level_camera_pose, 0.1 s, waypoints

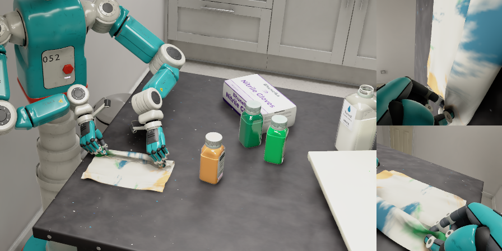R -184 876 1216, 63 77 -14, -19 -2 -98, 0, tips 10 25 81, 11 35 81, 4 29 45, -6 27 40, -14 27 36. L -33 876 1173, 49 87 -9, 19 0 98, 0, tips 10 -25 81, 11 -35 81, 4 -29 45, -6 -27 40, -14 -26 36. Camera 888, 2 54 84, 100 -3 0
R454719554563577486481498402000t500500500i500500500m500500500r500500500l500500500 L492719543549587491519500598000t500500500i500500500m500500500r500500500l500500500

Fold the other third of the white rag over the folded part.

R454719554563577486481498402015t500488501i499513501m500500504r500499502l500500501 L492720543549587491519500598013t500511501i499488501m500500504r500500501l500500501
